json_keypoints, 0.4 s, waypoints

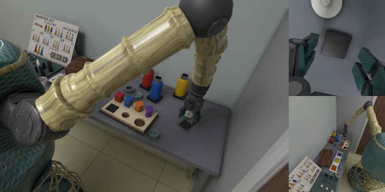R 626 -562 61, 1 0 -100, -31 -95 0, 72. Base. Camera -137 -627 765, 71 32 -63, 48 -87 10
{"arm": {"points": [624.8, -561.7, 180.9, 640.6, -518.3, 61.0, 612.4, -606.1, 60.9]}, "base": [0.0, 0.0, 0.000]}

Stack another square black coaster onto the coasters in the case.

{"arm": {"points": [625.7, -559.5, 137.9, 641.1, -515.9, 18.0, 613.7, -603.9, 17.9]}, "base": [0.2, 0.0, 0.000]}
